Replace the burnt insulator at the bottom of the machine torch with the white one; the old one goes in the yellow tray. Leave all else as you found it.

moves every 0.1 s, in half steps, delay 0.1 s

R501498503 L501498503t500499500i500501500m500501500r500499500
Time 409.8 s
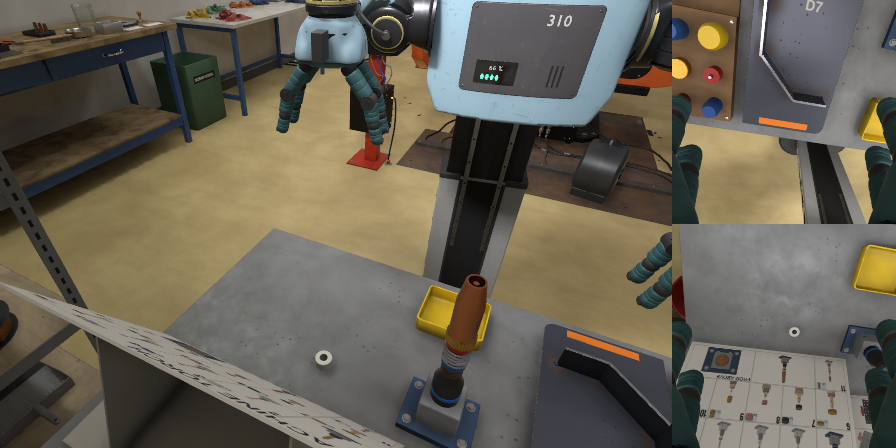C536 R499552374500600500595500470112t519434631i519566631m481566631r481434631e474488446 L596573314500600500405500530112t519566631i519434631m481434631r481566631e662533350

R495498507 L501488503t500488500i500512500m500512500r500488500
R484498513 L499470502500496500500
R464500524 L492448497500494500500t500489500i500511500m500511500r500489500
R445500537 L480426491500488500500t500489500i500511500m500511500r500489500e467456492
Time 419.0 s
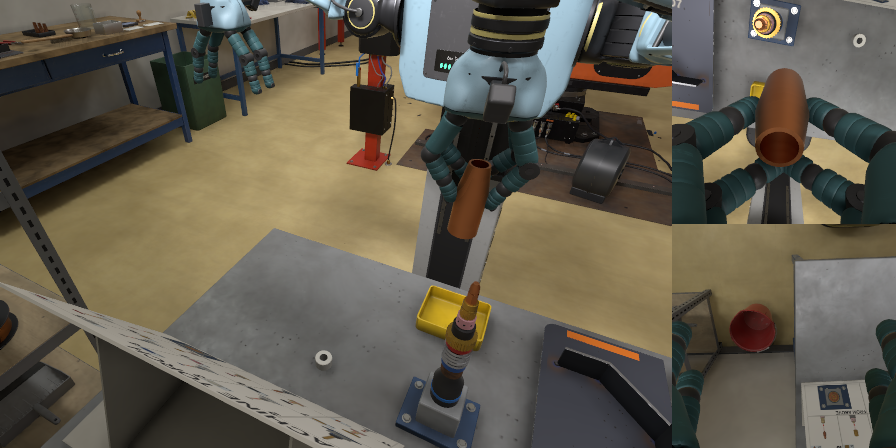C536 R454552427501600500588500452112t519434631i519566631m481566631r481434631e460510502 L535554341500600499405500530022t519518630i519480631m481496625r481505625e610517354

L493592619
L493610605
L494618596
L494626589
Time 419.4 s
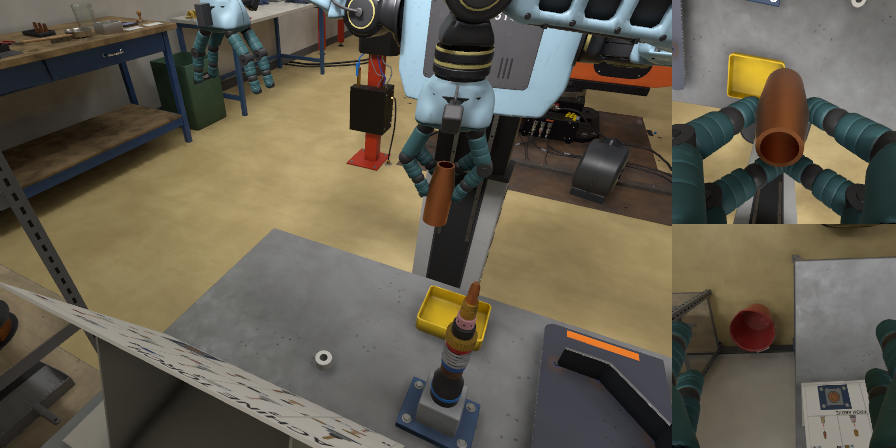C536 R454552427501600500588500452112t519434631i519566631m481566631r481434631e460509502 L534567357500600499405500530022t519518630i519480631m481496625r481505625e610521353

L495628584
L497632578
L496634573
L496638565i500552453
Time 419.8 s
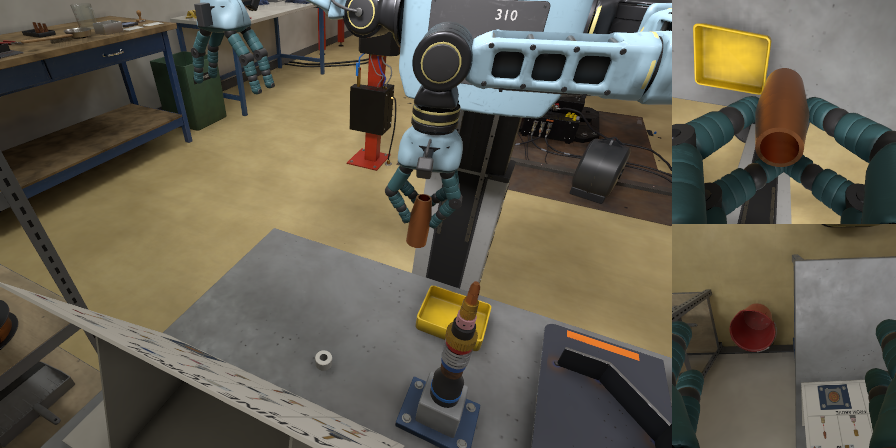C536 R454552427500600500588500452112t519434631i519566631m481566631r481434631e460510502 L532590372501600500405501530022t519518630i519480631m481496625r481505625e606532353

L498638559
L501630544
L503616531
L503598517
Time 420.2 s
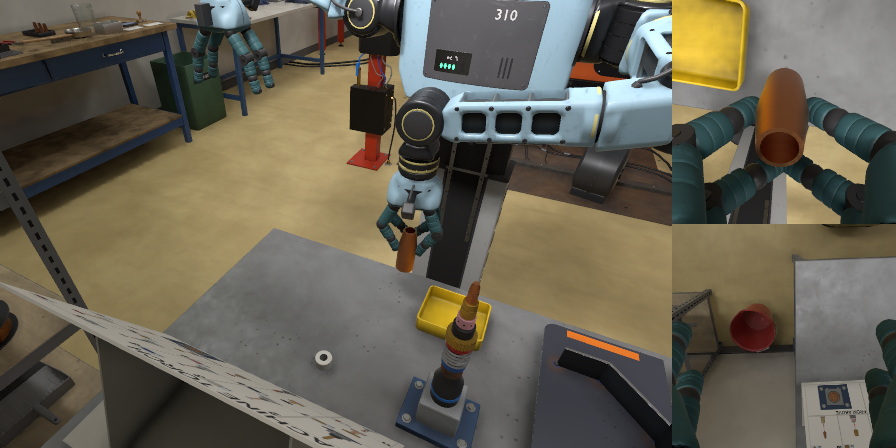C536 R454552427500600500588500452112t519434631i519566631m481566631r481434631e460509502 L532609380501600500405501530022t519518630i519480631m481496625r481505625e602540354

L502582508
L502564504
L502546501
L503526499
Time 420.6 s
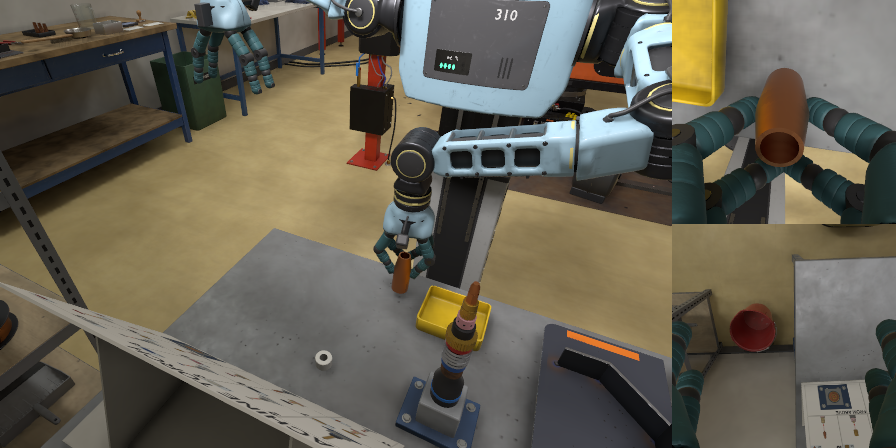C536 R454552427500600500588500452112t519434631i519566631m481566631r481434631e460509502 L531624382501600501405500530022t519518630i519480631m481496625r481505625e600547356

L504512501
hold
hold
hold
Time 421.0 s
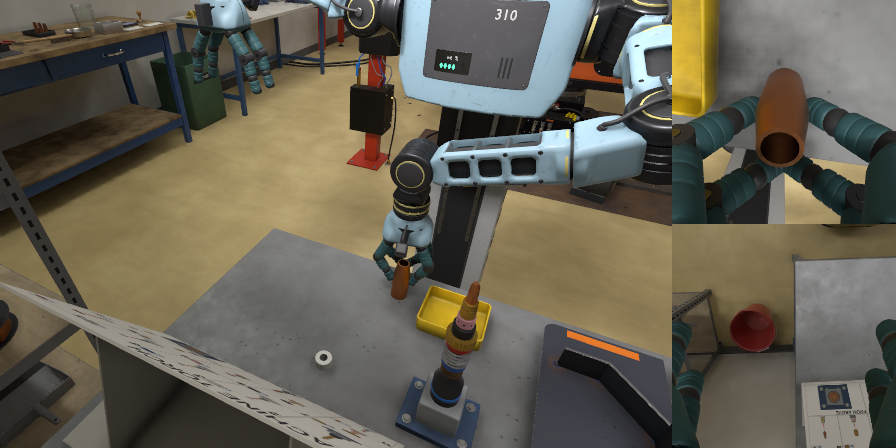C536 R454552427500600500588500452112t519434631i519566631m481566631r481434631e460509502 L532627382500600500405500530022t519518630i519480631m481496625r481505625e600549357

Lt500480491i500534482m500521486r500479486
Lt500499500i500499500m500499500r500499500
Lt500502500i500498500m500498500r500502500
Lt500504500i500496500m500496500r500504500
Lt500506500i500495500m500490502r500511502
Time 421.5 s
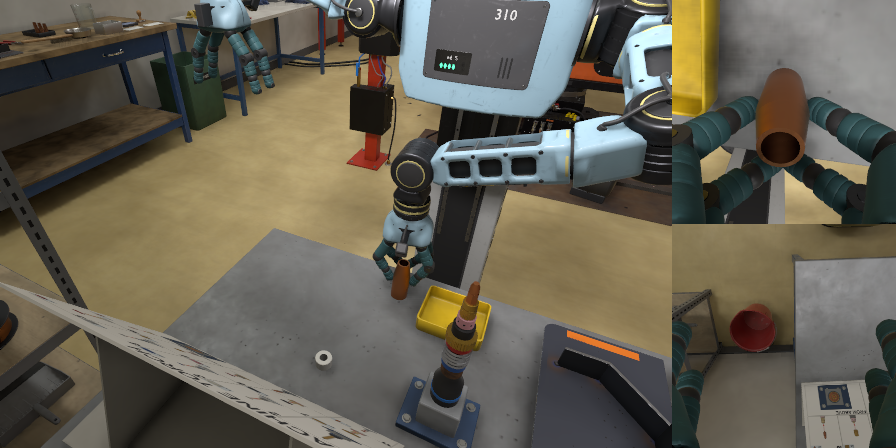C536 R454552427500600500588500452112t519434631i519566631m481566631r481434631e460509502 L532627382500600500405500530027t519521630i519477631m481493626r481507626e600549357

Lt500507501i500495500m500486504r500514504
Lt500504501i500497500m500486504r500515504
Lt500501501i500499500m500489503r500511503
L502488501m500493502r500507502
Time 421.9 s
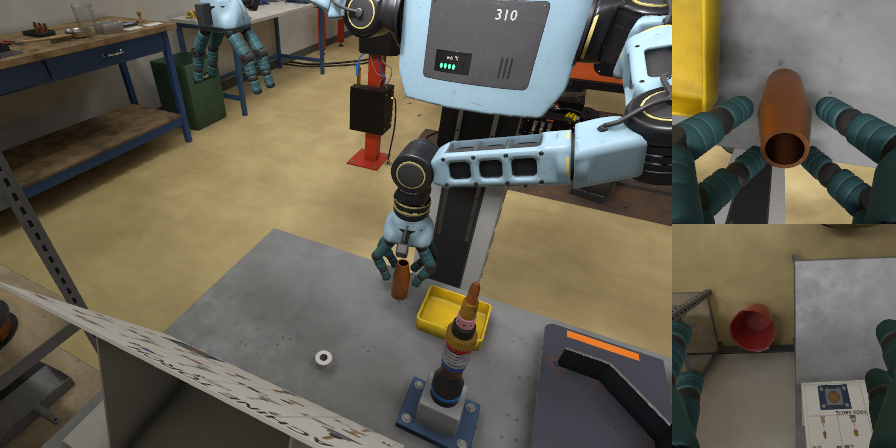C536 R454552427500600500588500452112t519434631i519566631m481566631r481434631e460509502 L532628382500600500405500530038t519527631i519473631m481480629r481520629e600549357

L502468501r500504501
L502446501m500497501e500470493
L502426501e501460491
L504410498500506500500r500501500e508452488
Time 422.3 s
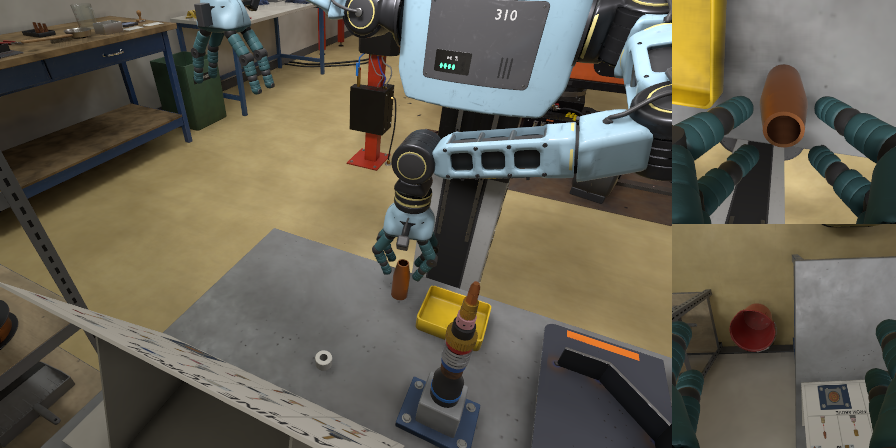C536 R454552427500600500588500452112t519434631i519566631m481566631r481434631e460509502 L532622382500600500405500530037t519527631i519473631m481474631r481525631e601547356

L507396490500518500500e514446487
L510386475500532500500
L514378459500546500500
L517376441501556498500
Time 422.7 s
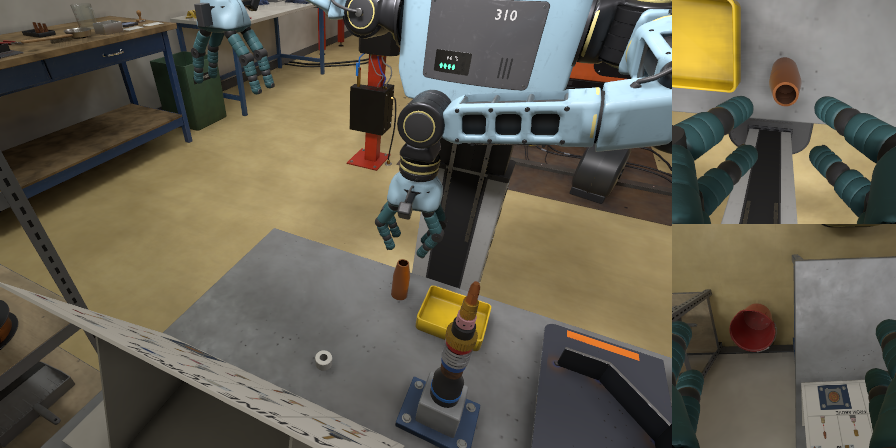C536 R454552427501600500588500452112t519434631i519566631m481566631r481434631e460509502 L532606380499600500408500540037t519527631i519473631m481474631r481526631e603539354

L520378429501564498500
L520382419499568497500
L521386410498572499500
L520390404500572500500
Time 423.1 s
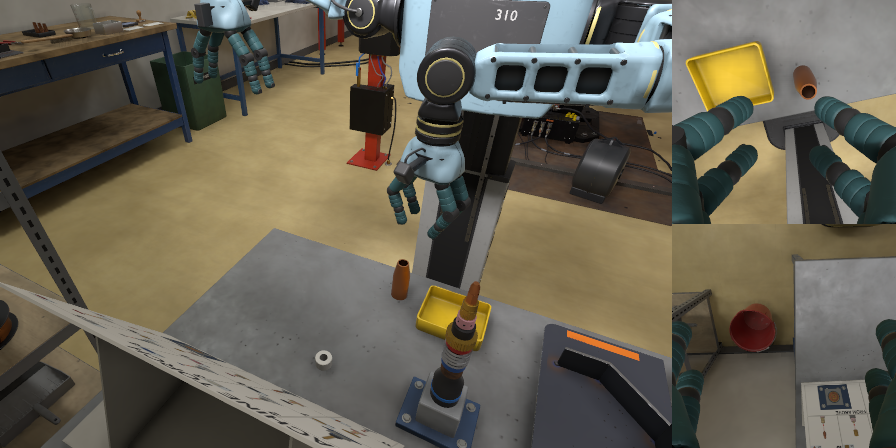C536 R454552427500600500588500452112t519434631i519566631m481566631r481434631e460510502 L535584366500600500431500572037t519527631i519473631m481474631r481526631e610528352

L522396398500574500500
L520406390500572500500
L520418383498572499500
L521436376498568499500
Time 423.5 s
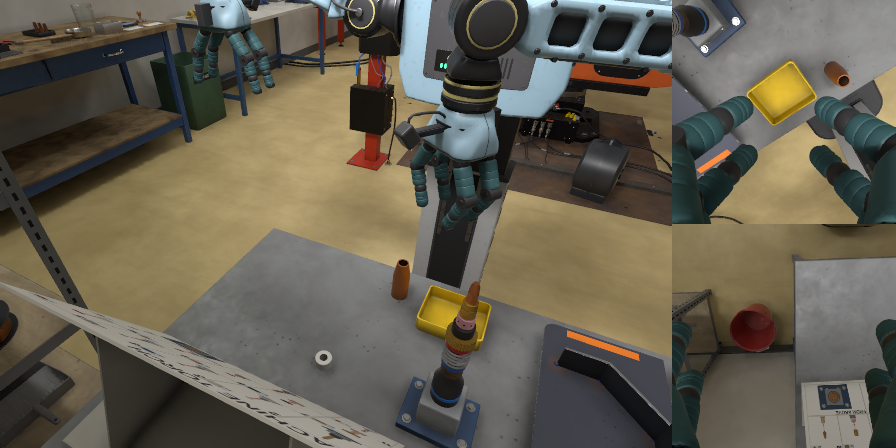C536 R454552427500600500588500452112t519434631i519566631m481566631r481434631e460510502 L537569349500600501465499594037t519527631i519473631m481474631r481526631e614523352

L519456367498566499500
L520478366498560499500
L519498367497554501500
L516520389497542501500
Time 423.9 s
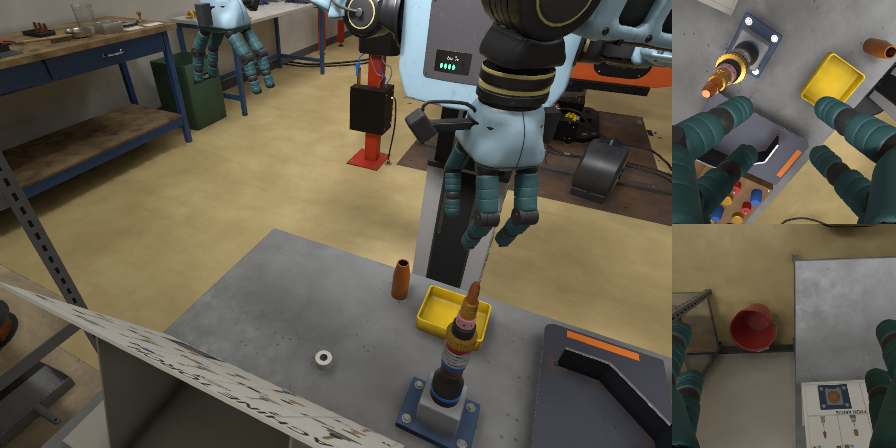C536 R454552427500600500588500452112t519434631i519566631m481566631r481434631e460510502 L539563331500600501496499600037t519527631i519473631m481474631r481526631e612521352

L513540421497530501500
L508556457
L506564480
L505564493
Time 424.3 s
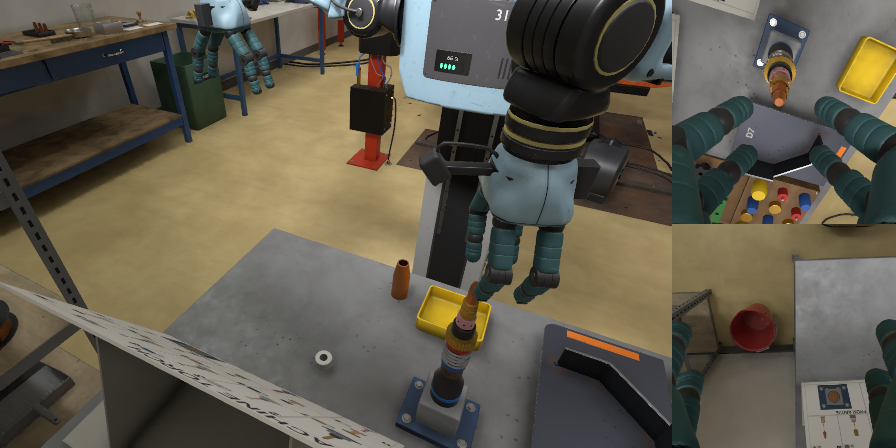C536 R454552427500600500588500452112t519434631i519566631m481566631r481434631e460510502 L541571318500600501512499599037t519527631i519473631m481474631r481526631e609525353

L503556499
L503544499
hold
hold
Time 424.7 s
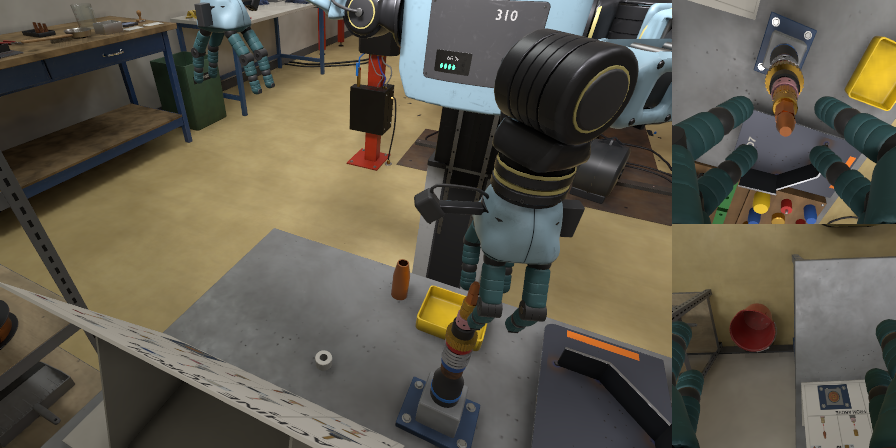C536 R454552427500600500588500452112t519434631i519566631m481566631r481434631e460510502 L541578317500600500512500599037t519527631i519473631m481474631r481526631e609527352

L503502502
hold
hold
Lt500488500i500512500m500512500r500489500
hold
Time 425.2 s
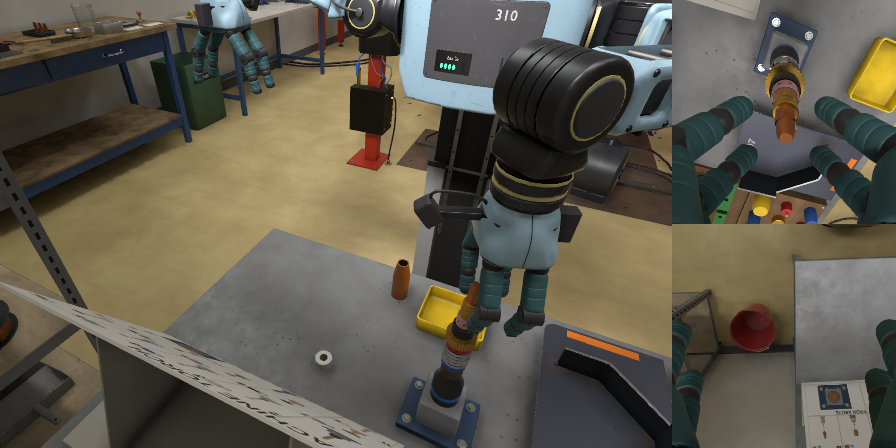C536 R454552427500600500588500452112t519434631i519566631m481566631r481434631e460510502 L541579317500600500512500599034t519525631i519475631m481475631r481525631e609528352

Lt500488500i500512500m500512500r500489501
Li500506500m500506500r500496500
Lt500499500i500505500m500505500r500495500
Lt500496498i500506498m500506498r500495498
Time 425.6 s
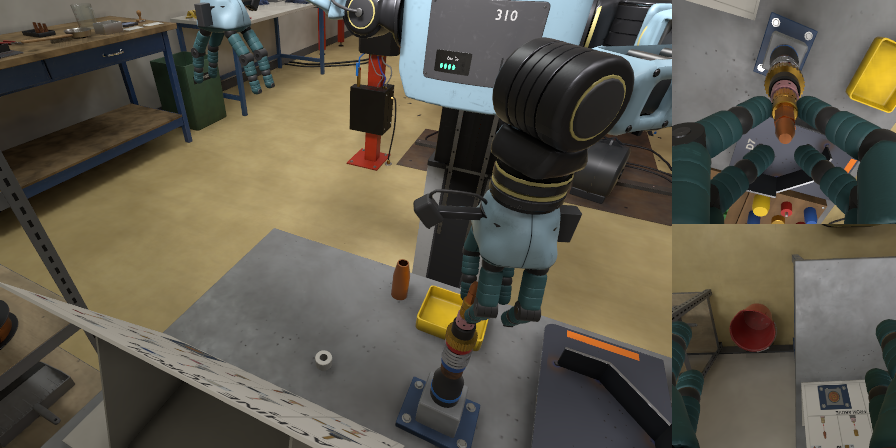C536 R454552427500600500588500452112t519434631i519566631m481566631r481434631e460510502 L541579317500600500512500599013t519515632i519485632m481487631r481515631e609528352

Lt500486493i500520490m500519490r500480490
Lt500477487i500532480m500530480r500470481
L505500503500492500500t500475486i500534477m500529479r500470480
L505500506500478500500t500474485i500537474m500529478r500471479
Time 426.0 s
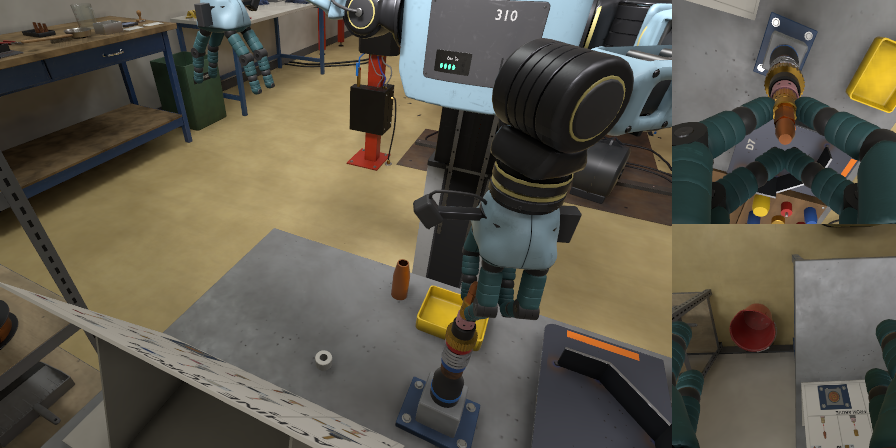C536 R454552427500600500588500452112t519434631i519566631m481566631r481434631e460510502 L541579317500600500512500599008t519512630i519488630m481496627r481506627e609528352

L505500511500448500500t500471482i500540468m500532474r500468474
L501500516500410500500i500541467m500533473r500467473
L498498520500378500500
L494498523500360500500m500533472
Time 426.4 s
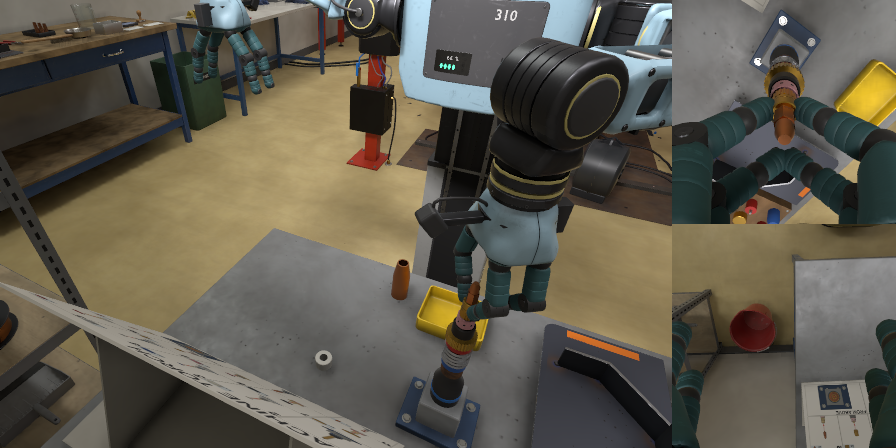C536 R454552427500600500588500452112t519434631i519566631m481566631r481434631e460510502 L541579319500600500471500596007t519512630i519488630m481496627r481505627e610528352

L490498522500354500500
L485498519500352500500e489494505
L483498515499352502500e485492504
L480498511499352502500
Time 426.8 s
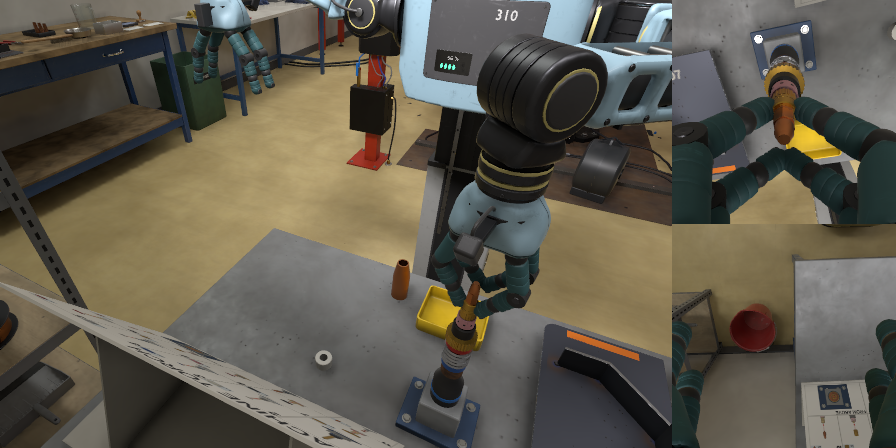C536 R454552427500600500588500452112t519434631i519566631m481566631r481434631e460510502 L539579322501600500416501554007t519512630i519488630m481496627r481505627e609528352

L479498505500352500500
L480498501500352500500
L481498496500352500500
L481498492499352502500
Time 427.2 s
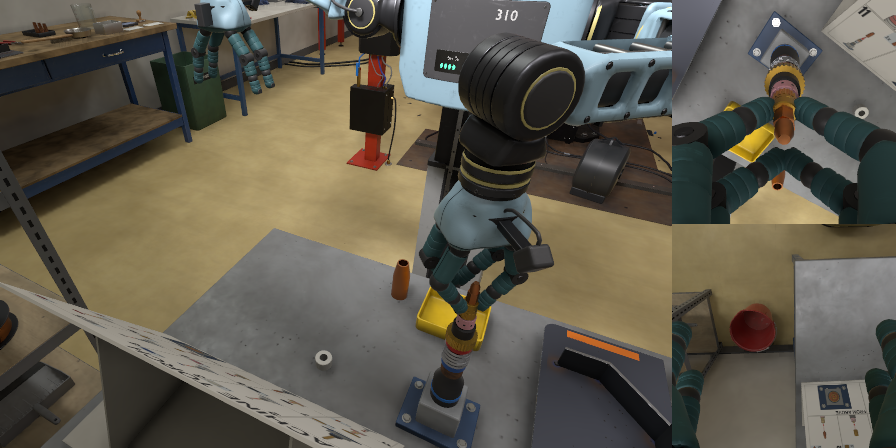C536 R454552427500600500588500452112t519434631i519566631m481566631r481434631e460510502 L535579322501600500406501465007t519512630i519488630m481496627r481505627e605527353

L485498487499352502500i500541466
L487498484499352502500
L492498480499352502500
L496498481500352500500t499471482
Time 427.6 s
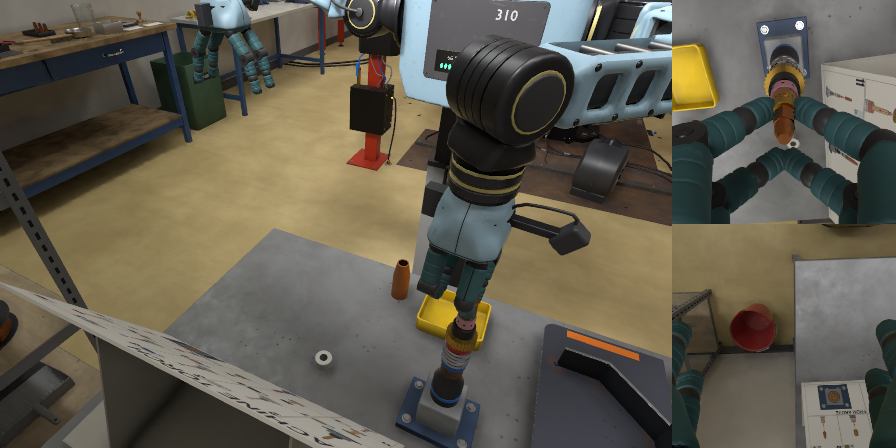C536 R454552427500600500588500452112t519434631i519566631m481566631r481434631e460510502 L532579320500600500452500412007t519512630i519488630m481496627r481505627e601527354

L500498478500352500500
L505498479500352500500
L511498481498352499500t500471482
L515498481498352499500
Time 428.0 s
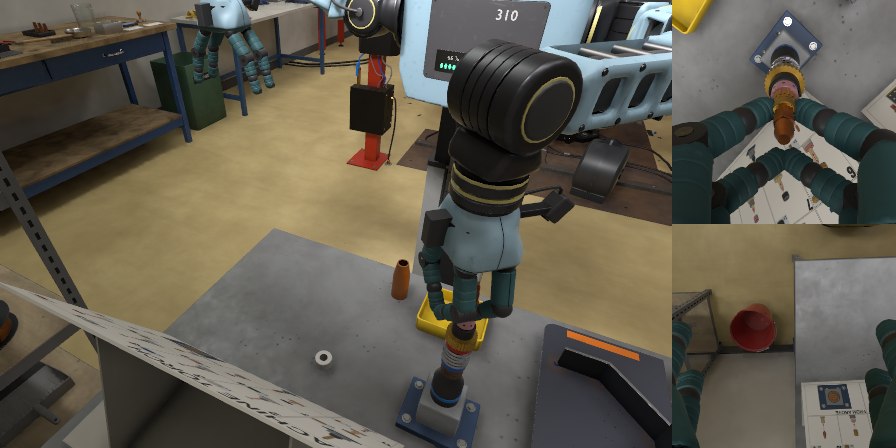C536 R454552427500600500588500452112t519434631i519566631m481566631r481434631e460510502 L532579316500600501542501409007t518512630i519488630m481496627r481505627e598527355

L519498484498352499500
L521498488500352500500
L523498492500364500500
L521498495500388500500
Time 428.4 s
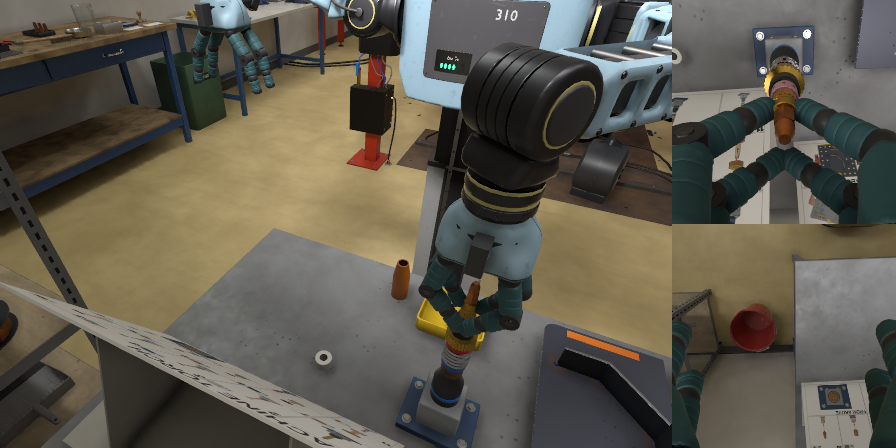C536 R454552427500600500588500452112t519434631i519566631m481566631r481434631e460510502 L535579314500600500595500467007t518512630i519488630m481496627r481505627e600527355

L516498499500420500500
hold
L507498500500480500500
hold
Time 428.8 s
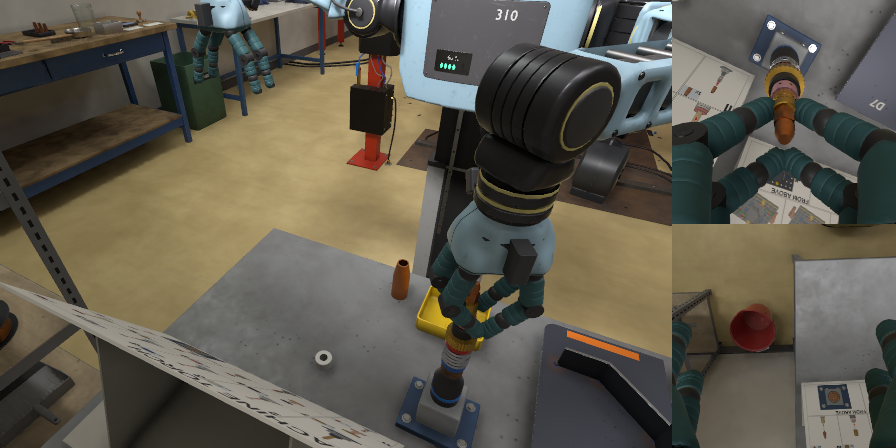C536 R454552427500600500588500452112t519434631i519566631m481566631r481434631e460510502 L536579314500600500600500501007t518512630i519488630m481496627r481505627e601527354

hold
hold
L502498501500504500500t500477487i500534476m500527480r500473480
L502500501500508500500t500492497i500513494m500510495r500490495
L500500500500518500500t500501500i500499500m500499500r500501500
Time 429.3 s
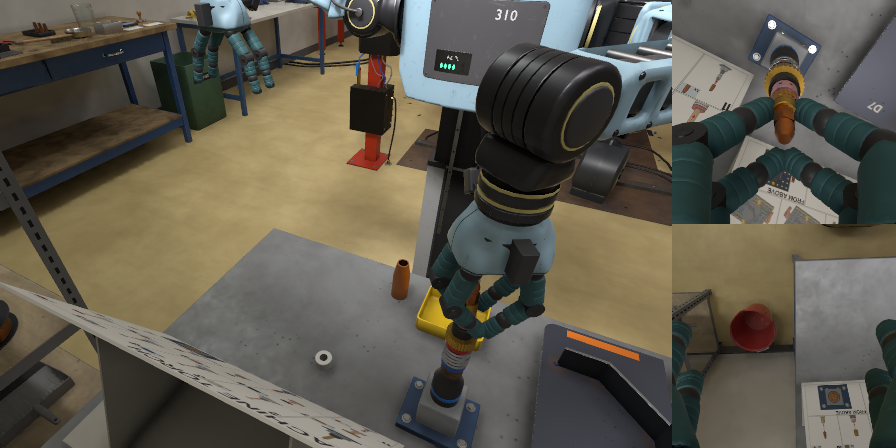C536 R454552427500600500588500452112t519434631i519566631m481566631r481434631e460510502 L536579313500600500600500502008t518512630i519488630m481496627r481505627e601527354

L499500502500534500500t500503500i500497500m500497500r500503500
L492500504500570500500t500504500i500496500m500496500r500504500
L487500505500610500500
L483498510499638502500t500502500i500498500
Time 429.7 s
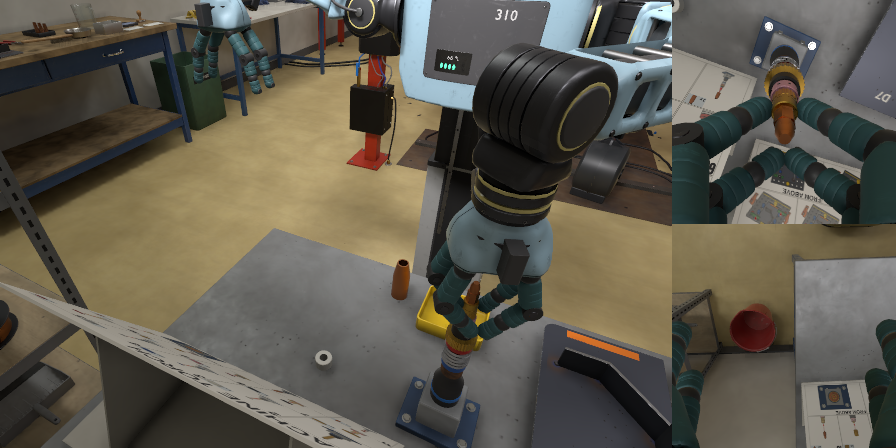C536 R454552427500600500588500452112t519434631i519566631m481566631r481434631e460510502 L535579314500600500599500485014t518516630i519485630m481493628r481508628e600527355

L483498517499652502500i500497500m500494501r500505501
L488498521499656502500t500502500m500492502r500507502
L491500523500658500500t500502501m500491503r500508503
L497500525500658500500i500498500
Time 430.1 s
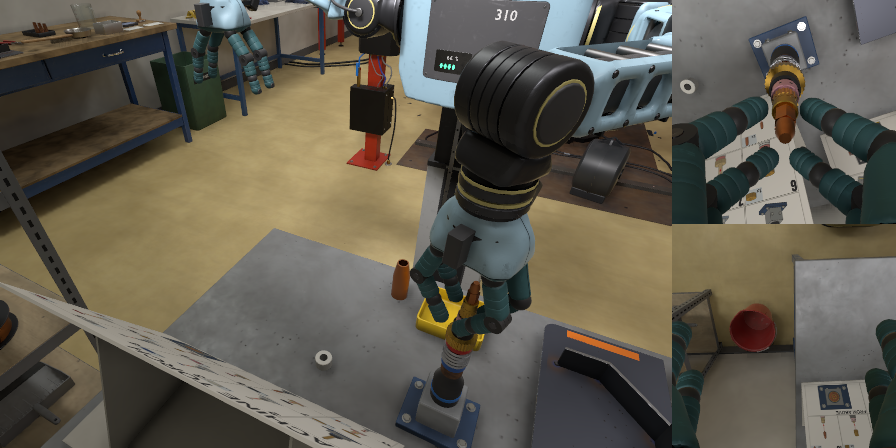C536 R454552427500600500588500452112t519434631i519566631m481566631r481434631e460510502 L532579315500600500559500419019t518518630i519482630m481487628r481513628e598527355

L501500527500658500500t500501501i500499501m500496502r500504502
L506498526500658500500m500497501r500503501
L512498525500658500500
L517498521500658500500
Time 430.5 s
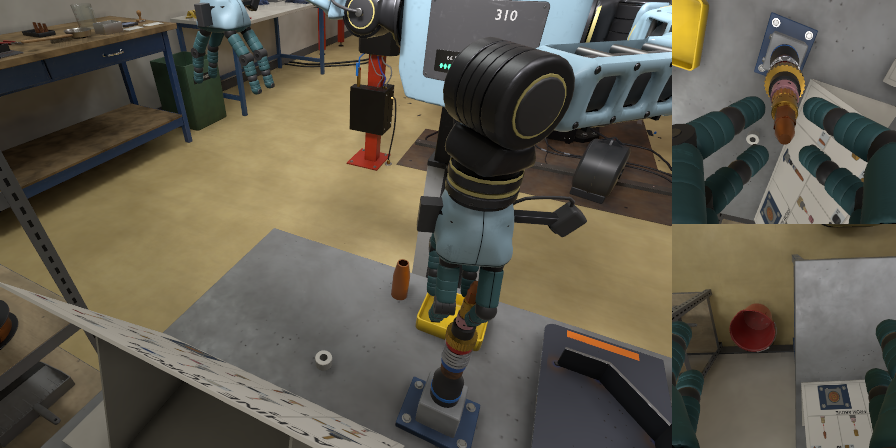C536 R454552427500600500588500452112t519434631i519566631m481566631r481434631e460510502 L532579319500600500475500403023t518520631i519480631m481481631r481519631e600527355

L521500519500658500500
L524500514502658501500
L528500509502658501500
L528498505502656501500
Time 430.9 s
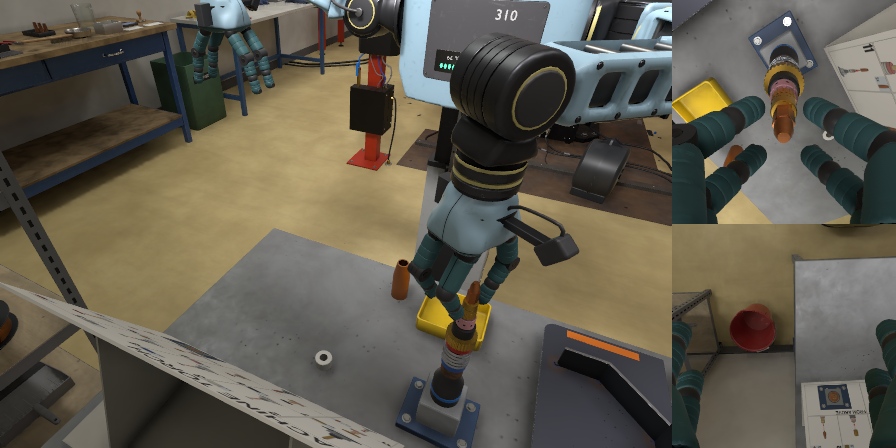C536 R454552427501600500588500452112t519434631i519566631m481566631r481434631e460510502 L535579323500600500405500467023t518520631i519480631m481480631r481520631e606528353

L529498501500656500500
L528498495500658500500
L525498488500658500500e514498497
L521498483500658500500e508498498
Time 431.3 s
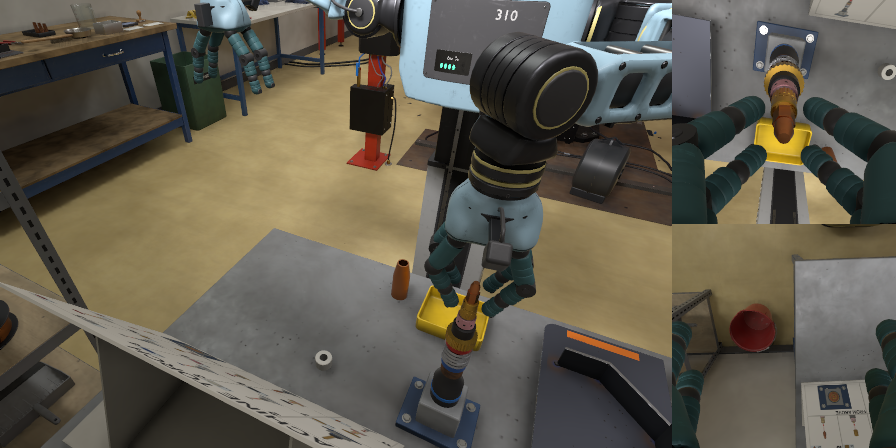C536 R454552427500600500588500452112t519434631i519566631m481566631r481434631e460510502 L539579322500600500414500551023t518520631i519480631m481480631r481520631e610528352

L516498480500658500500e500496500
L512500479500658500500
L508500479500658500500
L502500477500658500500
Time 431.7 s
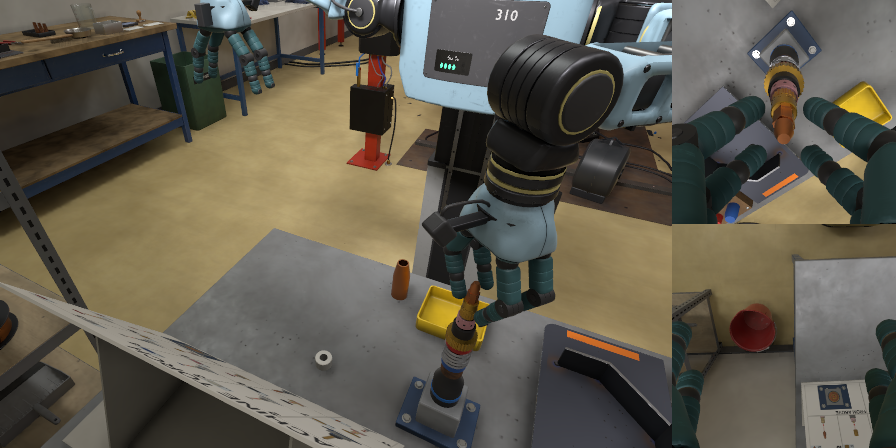C536 R454552427500600500588500452112t519434631i519566631m481566631r481434631e460510502 L541579319500600500485500599023t518520631i519480631m481480631r481520631e610528352

L498500479500654500500
L495500482500630500500
L495498487500600500500
L497498493500562500500
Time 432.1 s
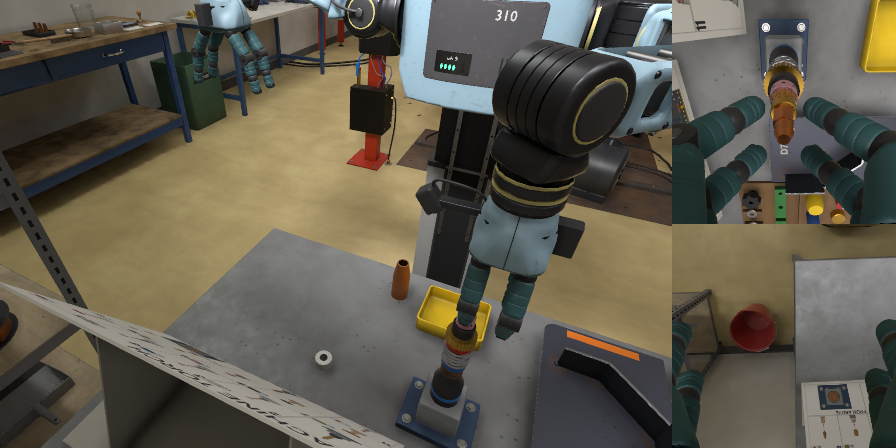C536 R454552427500600500588500452112t519434631i519566631m481566631r481434631e460510502 L540579315500600500560500580023t518520631i519480631m481480631r481520631e607528353

hold
hold
hold
hold
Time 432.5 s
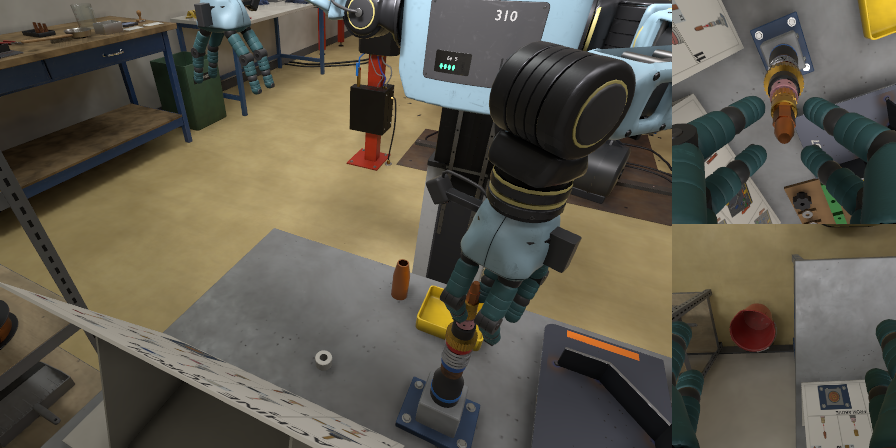C536 R454552427500600500588500452112t519434631i519566631m481566631r481434631e460510502 L539579315500600500575500566023t518520631i519480631m481480631r481520631e606528353

hold
Lt500495500i500506500m500505500r500495500
hold
L503500502500498500500t500495500i500506500m500505500r500495500
L503500502500496500500t500495500i500505500m500505500r500495500
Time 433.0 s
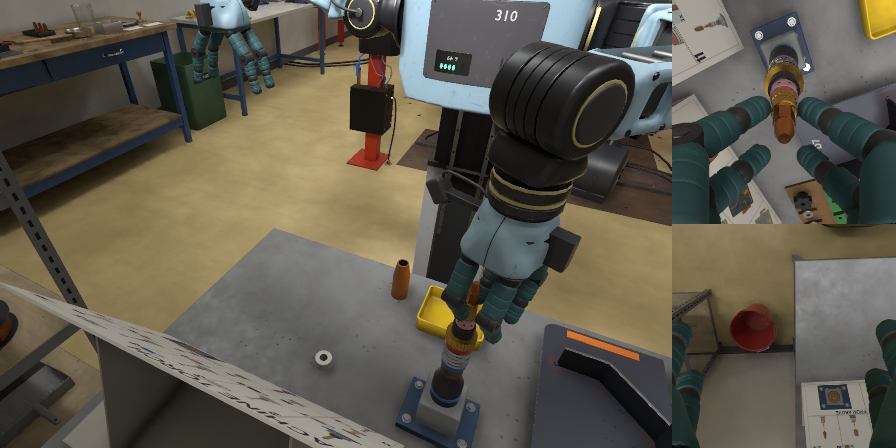C536 R454552427500600500588500452112t519434631i519566631m481566631r481434631e460510502 L539579315500600500575500566014t518515631i519485632m481484631r481516631e606528353

L505500503500490500500t500496498i500507497m500506498r500495498
L507500505500476500500t500489495i500518492m500517493r500484493
L509500508499436502500t500482491i500529484m500525486r500475486
L511498515499394502500t500481490i500530482m500524485r500476485
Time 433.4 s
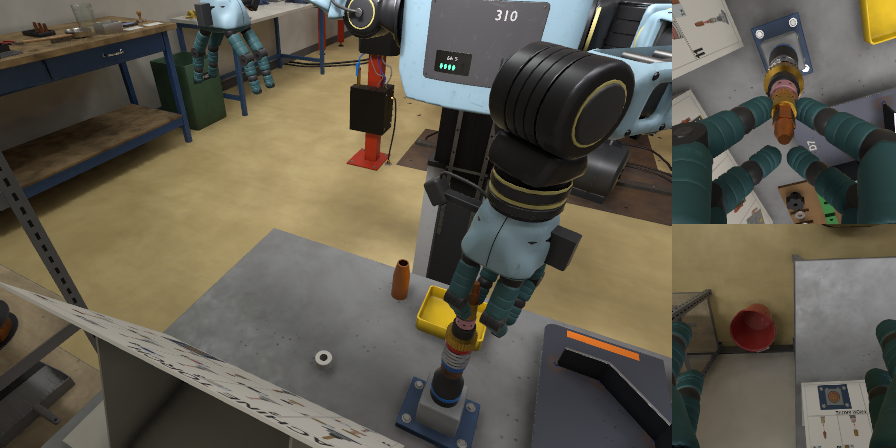C536 R454552427500600500588500452112t519434631i519566631m481566631r481434631e460510502 L540579315500600500565500576009t518513630i519487631m481495628r481506628e607528353

L511498522500362500500t500480490i500531482m500521487r500479487
L509498526502348501500
L503498527502342501500r500480488
L499498526500342500500
